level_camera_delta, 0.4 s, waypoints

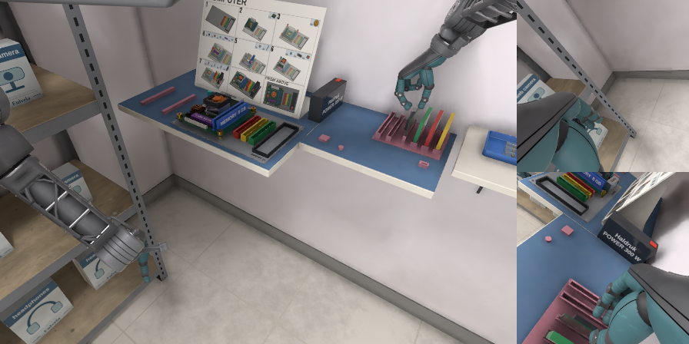R 409 388 743, 24 96 -17, -78 29 56, 16, tips 15 32 125, 24 62 126, 6 62 125, -10 40 66. L -307 732 498, 0 100 -1, 34 -1 -94, 96, tips 15 12 123, 21 -106 124, 4 -106 125, -13 -107 122. Camera 1364, 0 64 77, 100 0 0

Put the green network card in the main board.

R500532501500493499499t500500500i500500500m500500500r500500500 L500500500
